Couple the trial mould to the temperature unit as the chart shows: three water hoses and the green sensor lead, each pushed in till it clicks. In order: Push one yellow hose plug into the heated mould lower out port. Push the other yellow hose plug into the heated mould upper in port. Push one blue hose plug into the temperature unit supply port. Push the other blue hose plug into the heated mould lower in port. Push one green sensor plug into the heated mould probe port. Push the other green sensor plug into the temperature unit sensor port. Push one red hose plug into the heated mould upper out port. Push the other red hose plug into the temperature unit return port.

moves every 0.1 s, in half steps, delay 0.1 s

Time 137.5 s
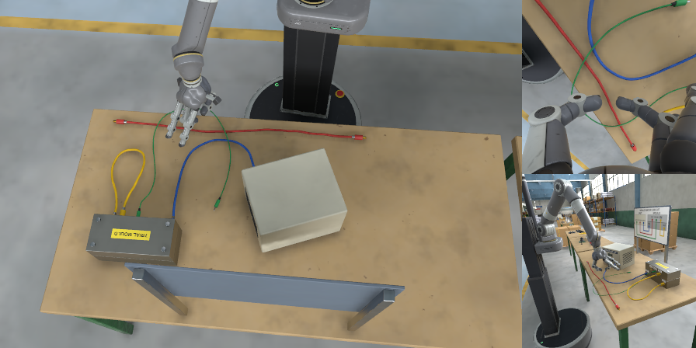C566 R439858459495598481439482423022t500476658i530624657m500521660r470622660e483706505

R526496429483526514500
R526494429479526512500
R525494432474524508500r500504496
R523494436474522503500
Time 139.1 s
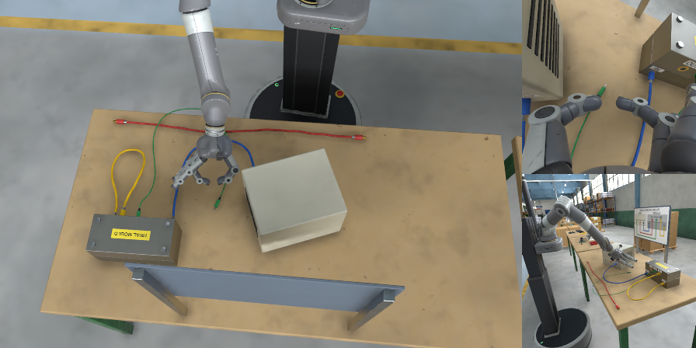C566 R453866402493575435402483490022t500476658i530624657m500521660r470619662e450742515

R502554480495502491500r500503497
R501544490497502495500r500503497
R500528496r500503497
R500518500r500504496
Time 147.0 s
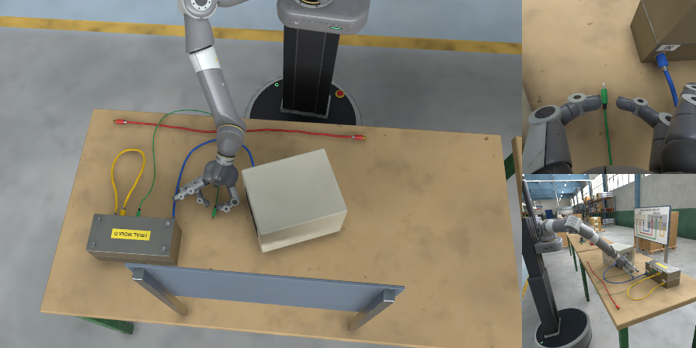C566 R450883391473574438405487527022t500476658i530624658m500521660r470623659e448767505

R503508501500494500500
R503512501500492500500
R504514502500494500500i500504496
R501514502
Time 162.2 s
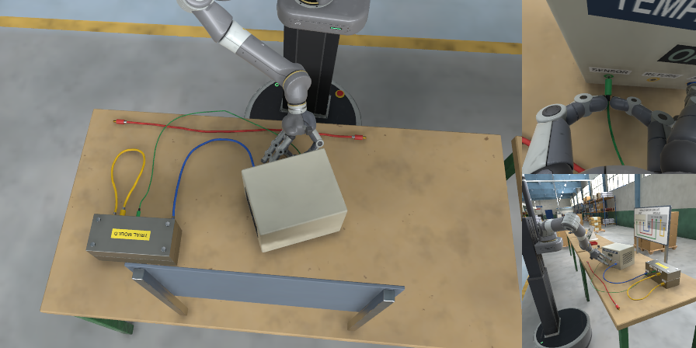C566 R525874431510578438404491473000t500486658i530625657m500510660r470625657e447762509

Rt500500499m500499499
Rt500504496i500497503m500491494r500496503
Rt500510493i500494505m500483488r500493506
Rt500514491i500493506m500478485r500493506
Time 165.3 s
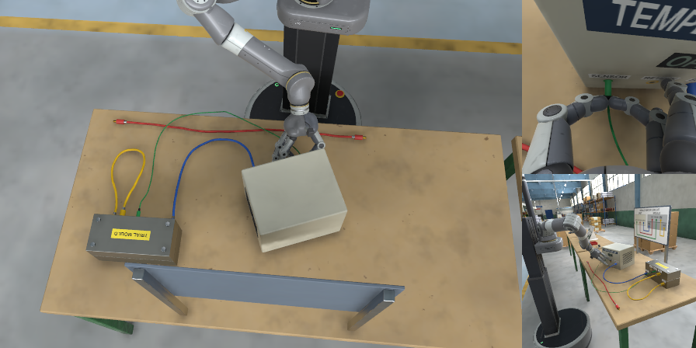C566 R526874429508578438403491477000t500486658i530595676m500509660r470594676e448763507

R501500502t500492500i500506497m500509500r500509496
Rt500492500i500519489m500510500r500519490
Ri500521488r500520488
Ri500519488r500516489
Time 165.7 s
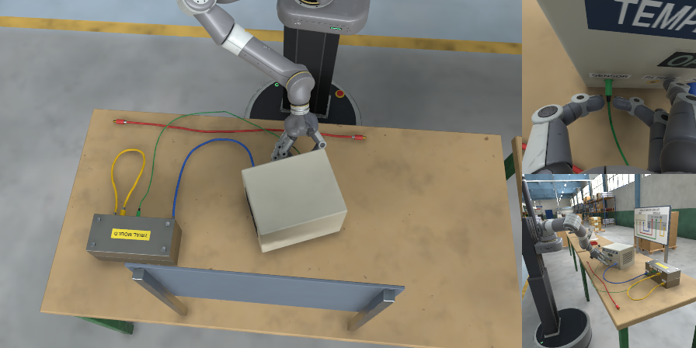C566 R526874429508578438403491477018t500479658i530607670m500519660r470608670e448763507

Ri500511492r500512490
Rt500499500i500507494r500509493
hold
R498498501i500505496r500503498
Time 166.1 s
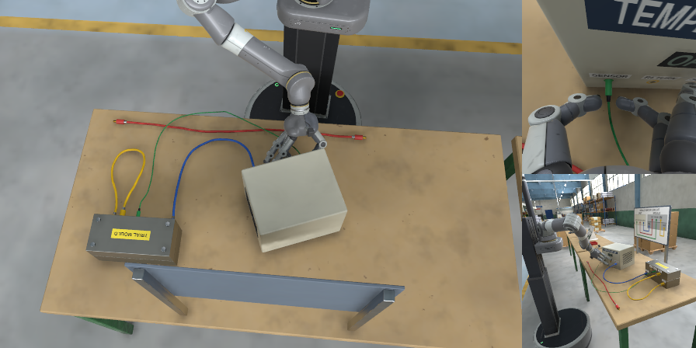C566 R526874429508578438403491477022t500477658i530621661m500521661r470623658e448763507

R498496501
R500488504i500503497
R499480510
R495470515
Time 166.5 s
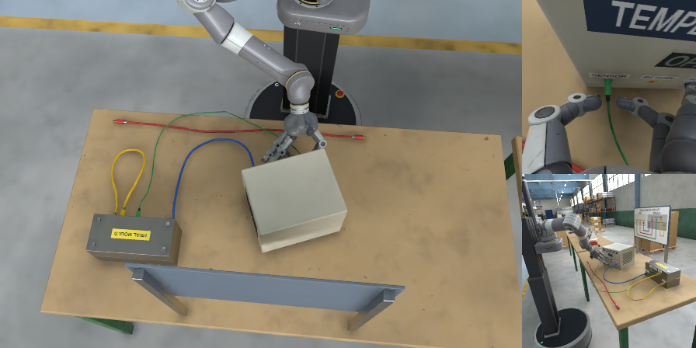C566 R526872430508578438403491477022t500476658i530624657m500521661r470625657e447761508

R491462517500502500500
R478460515501506502500
R462464510504512502500e503450526
R445472501504516502500e503452529
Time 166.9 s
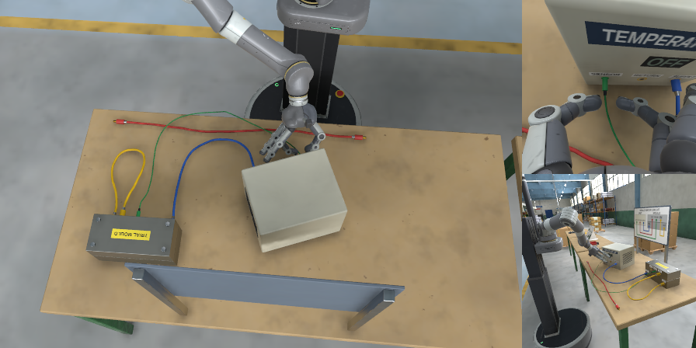C566 R522864433505578438402491480022t500476658i530625657m500521661r470625657e448750513

R427480494505522504500e505454525
R415488489506528506500e509458516
R407492487506532506500e508464514
R405494488506534506500e509468508
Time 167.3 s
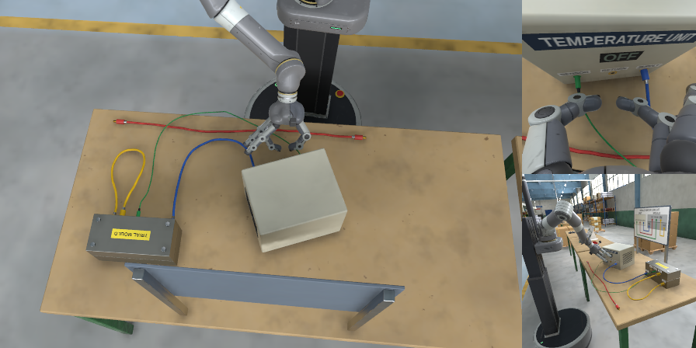C566 R506860432492581442401488498022t500476658i530625657m500521661r470625657e449741518

R404496493507534508500e511470503
R405496499507534508500e512474500
R406496506507536508500e510476501
R406496513505536509500e510478501
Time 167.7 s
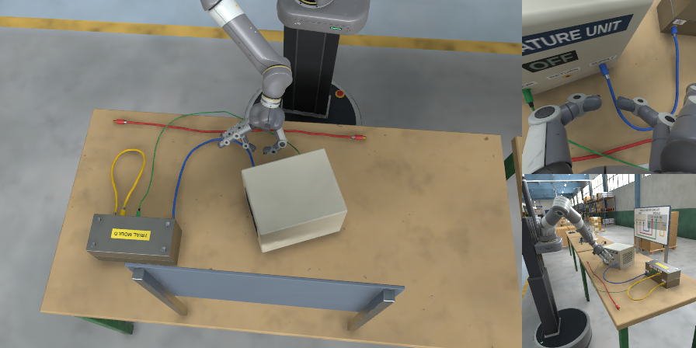C566 R484859431474583450404484523022t500476658i530625657m500521661r470625657e451736519

R407496519505534509500e509480504
R408494521504534507500e507482505
R407492523502536508500e507484505
R407492526502536508500e505488504
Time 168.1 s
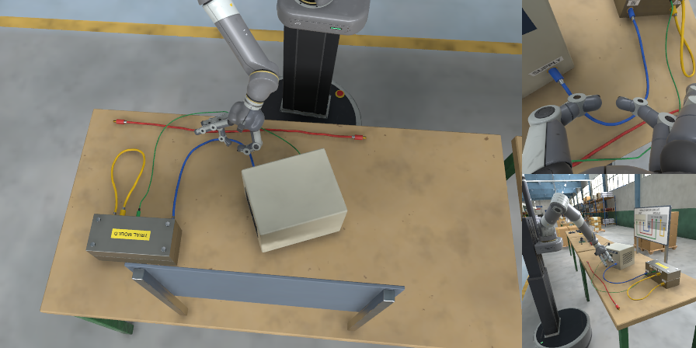C566 R463858436458582461414478547022t500476658i530625657m500521661r470625657e452732521

R407494526501536506500e503490505
R408494528501536506500e501494506
R410496529500536504500e500498507
R410496529500536504500e499500505
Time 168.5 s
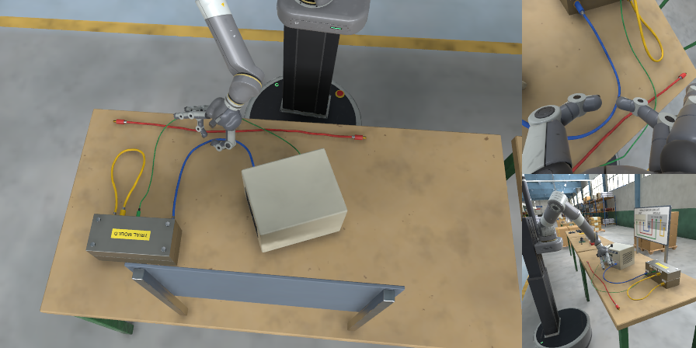C566 R442857442446580475431474568022t500476658i530625657m500521661r470625657e452730523

R408498532499536505500e498502504
R409498534498536504500e495504507
R410496536498534504500e494506510
R410494540496534505500e494506510
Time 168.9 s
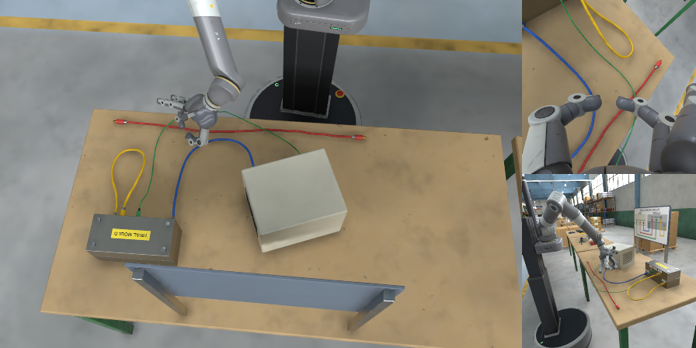C566 R422856450439579490453474584022t500476658i530625657m500521661r470625657e451731525

R409496543494534506500e493508511
R408500544494534506500e489514513
R409506543494532506500e486522512
R414518543491532505500e484530509
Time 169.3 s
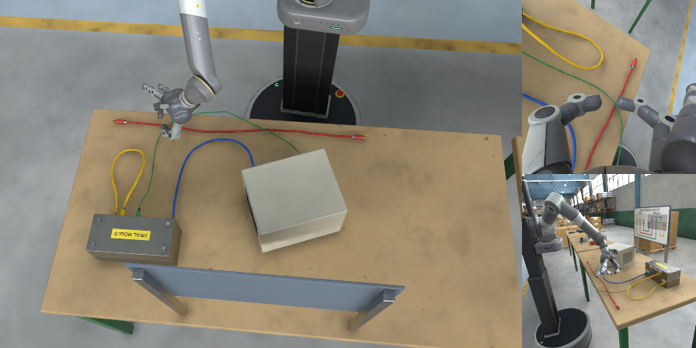C566 R401856460436576503477477595022t500476658i530625657m500521661r470625657e449734529

R418530543490530506500e482538508
R424542540491526505500e480546505
R431552537493522504500e479554503
R442558531494518506500e479560500
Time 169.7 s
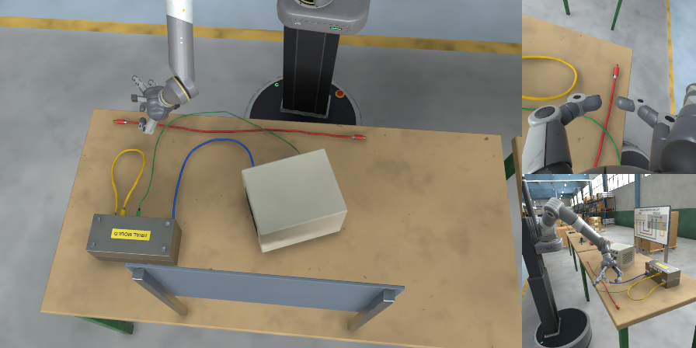C566 R384863469435575513499483599022t500476658i530625657m500521661r470625657e444744530

R453558527494514506500
R467552519495510503500
R478544510
R486532504
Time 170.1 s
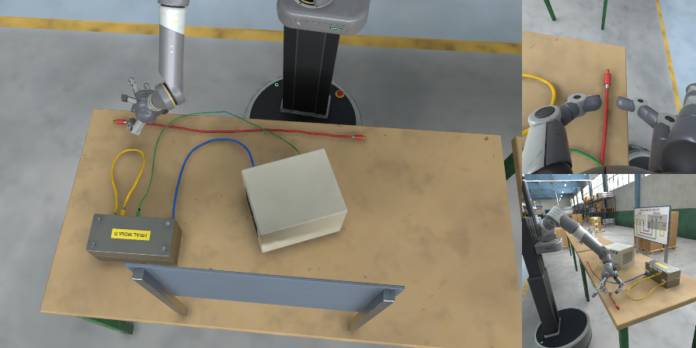C566 R374876475435574517510487599022t500476658i530625657m500521661r470625657e442755529

R492520502
R497510502
hold
hold
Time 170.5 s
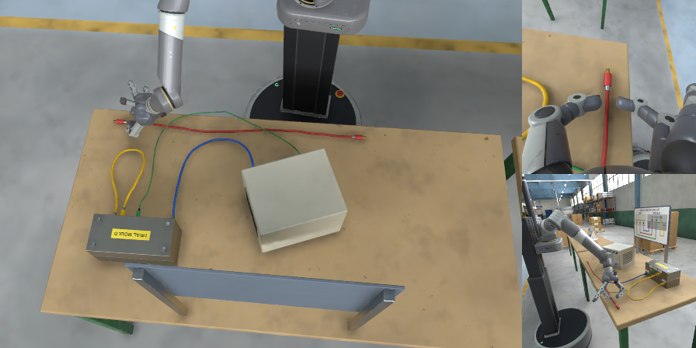C566 R372880476435574516510487599022t500476658i530625657m500521661r470625657e441757529

R500500500500502500500
R500500500
R502500499500500500500
hold
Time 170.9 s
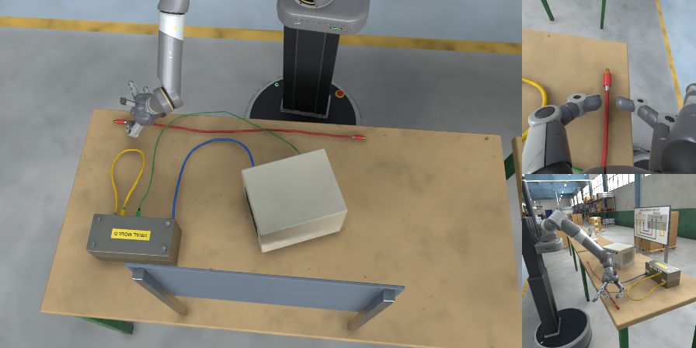C566 R372880475435574517511487599022t500476658i530625657m500521661r470625657e441758528

R498502501
R494504501
R486510504e496516505
R479516503500498500500e494524506
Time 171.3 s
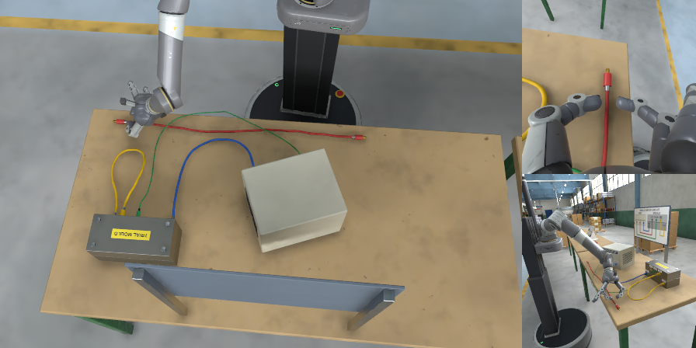C566 R371880476435574517510487599022t500476658i530625657m500521661r470625657e441759529

R475520505
R479520503500498500500
R485518502
R492514502
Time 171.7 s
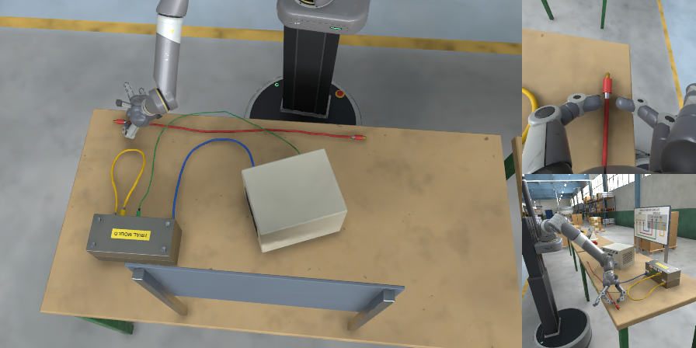C566 R366885476435574516509487599022t500476658i530625657m500521661r470625657e440764529

R497512502
R498508501
R500504500
hold
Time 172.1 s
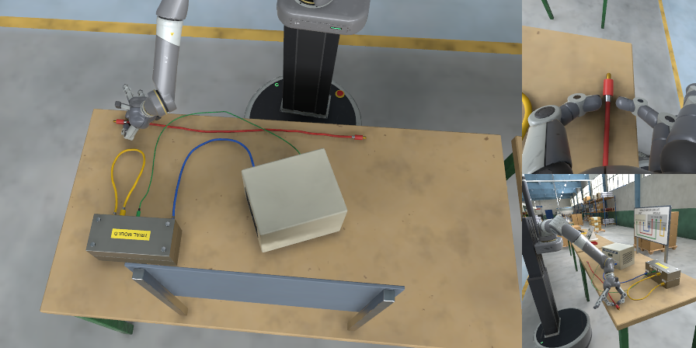C566 R365887477434574516509487599022t500476658i530625657m500521661r470625657e440765529

hold
Rt500505500m500494499
hold
Rm500495500
Rt500503500m500495500
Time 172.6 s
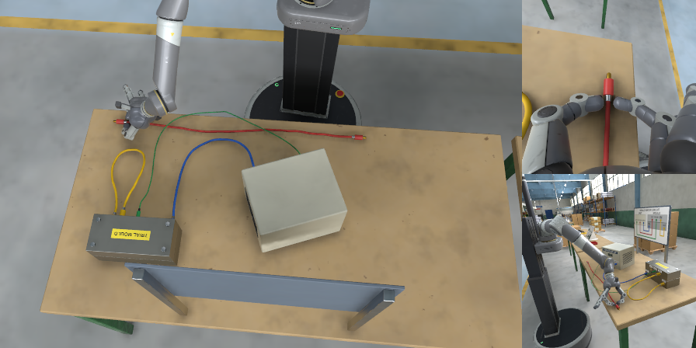C566 R366887477435574516509487599013t500481658i530625657m500516660r470625657e440765529

Rt500503500m500495500
Rt500503500m500495500
Rt500504500m500495500
Rt500504500m500495500
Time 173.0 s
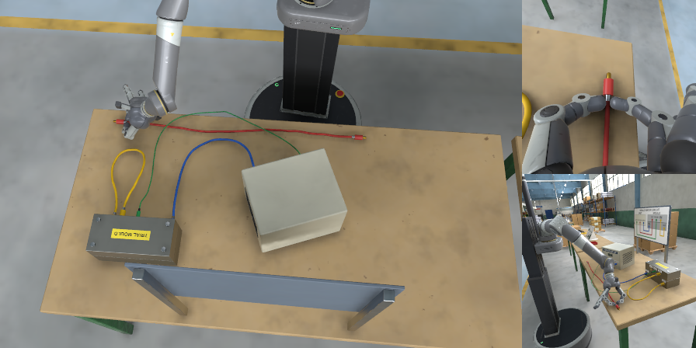C566 R366887477435574516509487599005t500483658i530625657m500511660r470625657e440766529

Rt500502499m500496498
Rt500503498i500496503m500494497r500498502
Ri500494505r500497503
Rt500504498i500494505m500494497r500496503
Ri500494505m500493496r500495504
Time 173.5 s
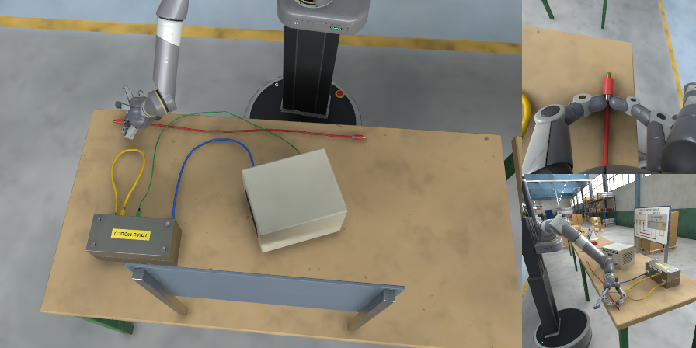C566 R366887477435574516509487599004t500484658i530620660m500511661r470622659e440765529

Ri500493505m500492496r500495504
Rt500505497i500492506m500491495r500492506
Ri500492505r500492506
R500496500t500506497i500492505m500490495r500492505
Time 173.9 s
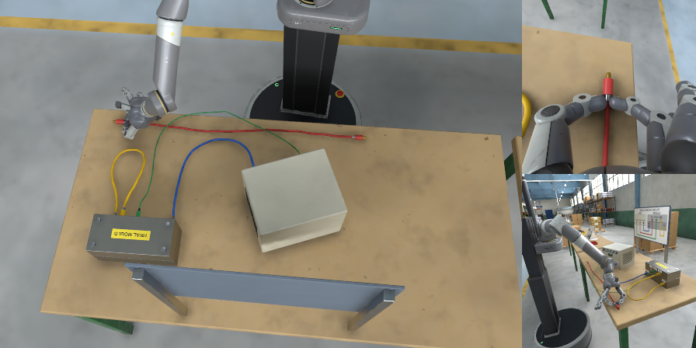C566 R366887477435574516509487599004t500484658i530612667m500511661r470614665e440765529

R500490500i500492505m500489494r500493505
R500480500t500507496i500492504r500493504
R502468496501496502500t500508496i500492504m500488493r500493504
R503458489501494502500i500493503e503470512
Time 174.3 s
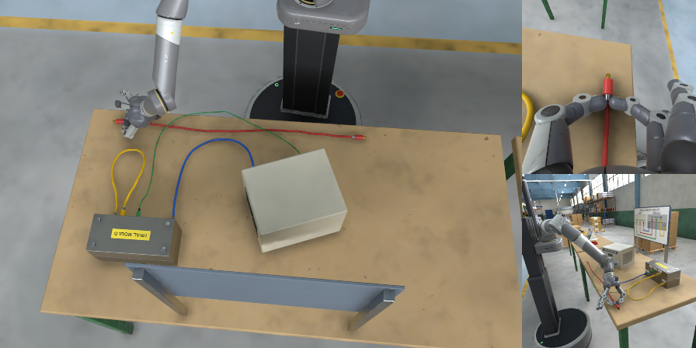C566 R366884477434574516509487599003t500484658i530601673m500510661r470605671e440762529

R507446480501490502500r500494503e504462511
R512436472504484502500e508452507
R517432462505478504500i500498501r500495502e511448503
R521436453506474506500t500508495m500486492r500495502e513450499
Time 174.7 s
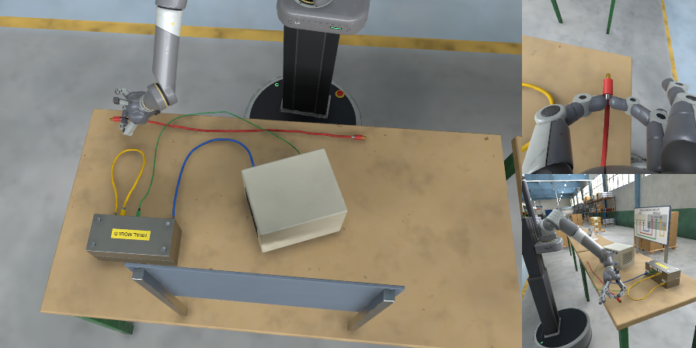C566 R367871472431572510499485599003t500484658i530597675m500510661r470599674e442752531

R526442448507470508500t500510494m500484490e512458497
R528454445507468508500t500511493m500482489
R530466444506466506500r500501500
R531478441506464506500t500512493i500502500m500481488r500502499
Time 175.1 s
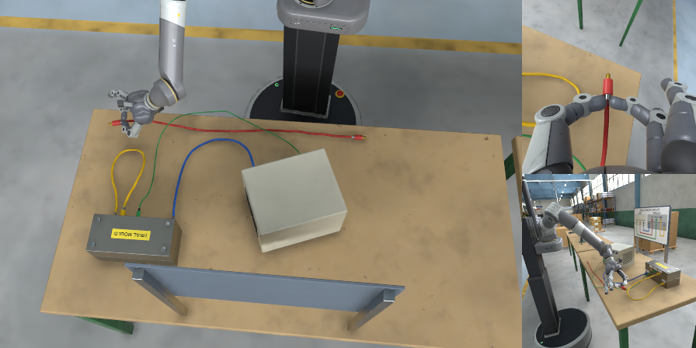C566 R373860460427568497477479595003t500484658i530595676m500510661r470595676e445744530

R531486441506464506500i500503499m500480487r500503499e503492498
R532492440506464506500t500513492i500503499r500503499e502498499
R533496442507464505500t500514492m500479486e501500497
R533498442507464505500t500514491m500478485
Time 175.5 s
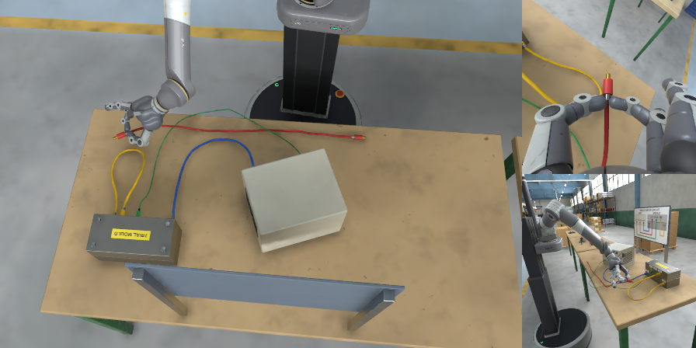C566 R380857446427565480453473584003t500484659i530598675m500510661r470599675e445743529

R533500442505464504500
R533500442505464504500t500515490i500499500m500477484r500499500
R532498443506464506500i500498501m500476483r500498500
R533496442506464506500e501504490
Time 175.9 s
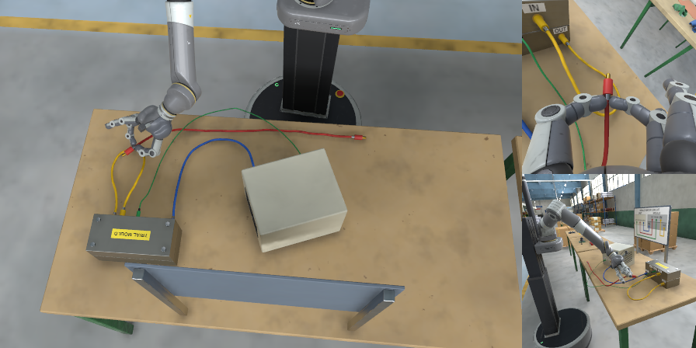C566 R387857432432564464433467567003t500484659i530598675m500510661r470598675e446743526

R533496442507464505500t500516490i500498501m500475483r500498501e501504490
R533496442507466505500
R533498442507466505500
R537500440508464507500
